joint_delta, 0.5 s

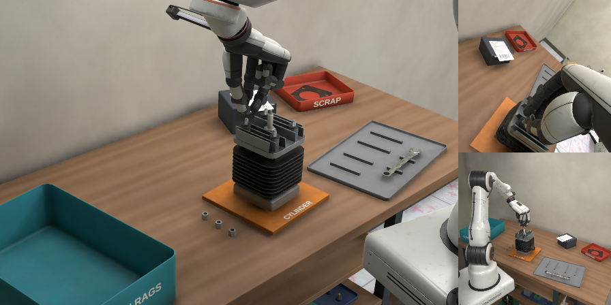R joints -41 15 99 -64 96 90, 530 228 230, 0 1 -100, 39 -92 -1, 1, tips 21 56 176, 34 77 178, 8 79 178, -15 61 79, -31 60 72. Torso joints 508. Base. Camera -661 964 904, 75 -44 -49, -49 -87 2

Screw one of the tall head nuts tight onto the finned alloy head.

R499503503499494505499t501508497i499496498m500496498r500500500l501499501 B500500500
